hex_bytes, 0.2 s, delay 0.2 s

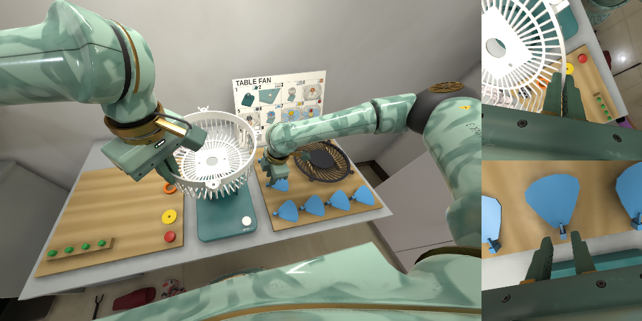R 111 510 308, 0 100 0, 21 0 -98, 26. L -140 278 174, -1 100 -1, -54 -2 -84, 4. Base. Camera 1366, 0 79 61, 100 0 0

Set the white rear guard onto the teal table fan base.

800800800800800800C497FF7FF8E17E97FD7F8FFF800800800
